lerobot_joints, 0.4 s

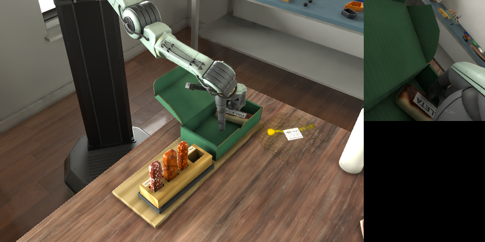R joints -27 55 34 36 -99 -112, 607 401 58, 6 8 -99, -77 64 0, 69, tips 19 -4 149, 19 116 150, 8 52 89, -14 49 79. Torso joints 717. Base. Camera 1450 14 843, -72 19 -67, 26 97 0
{"j1.pos": -27.2, "j2.pos": 55.4, "j3.pos": 34.2, "j4.pos": 36.4, "j5.pos": -99.1, "j6.pos": -112.4, "grip.pos": 60, "thumb_x.pos": 19.1, "thumb_y.pos": -3.9, "thumb_z.pos": 149.0, "index_x.pos": 19.4, "index_y.pos": 116.0, "index_z.pos": 149.7, "middle_x.pos": 7.8, "middle_y.pos": 52.2, "middle_z.pos": 89.4, "ring_x.pos": -13.6, "ring_y.pos": 48.6, "ring_z.pos": 79.2, "t1.pos": 717.4, "forward.pos": 0.0, "left.pos": 0.0, "turn_left.pos": 0.0}

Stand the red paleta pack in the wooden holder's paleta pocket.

{"j1.pos": -27.5, "j2.pos": 54.9, "j3.pos": 36.6, "j4.pos": 36.5, "j5.pos": -100.4, "j6.pos": -111.2, "grip.pos": 59, "thumb_x.pos": 19.1, "thumb_y.pos": -3.0, "thumb_z.pos": 149.0, "index_x.pos": 19.4, "index_y.pos": 115.0, "index_z.pos": 150.2, "middle_x.pos": 7.9, "middle_y.pos": 52.4, "middle_z.pos": 88.9, "ring_x.pos": -13.6, "ring_y.pos": 48.5, "ring_z.pos": 79.3, "t1.pos": 717.4, "forward.pos": 0.1, "left.pos": 0.0, "turn_left.pos": 0.0}
